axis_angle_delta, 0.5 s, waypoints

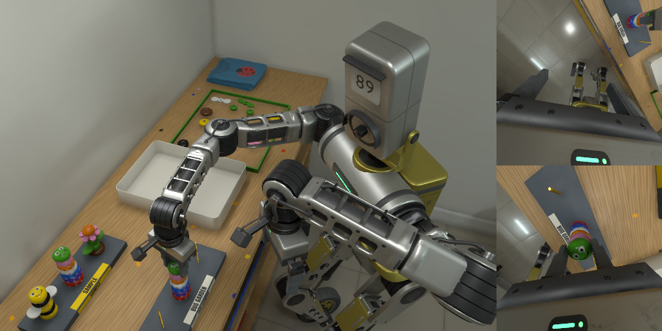R 539 -29 155, 2 0 -100, 58 -81 1, 44. L 359 187 399, 0 0 -100, 0 -100 0, 110. Base. Camera 563 589 1069, -24 -69 -69, -95 33 1

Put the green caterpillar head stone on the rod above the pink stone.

right position: -0.5 -0.1 -0.2; rotation: 0.01 0.02 -1.00 58.3; gripper: 3.6
left position: -0.1 0.0 0.0; rotation: 0.44 -0.90 -0.01 0.1
base: 0.0 0.0 0.0
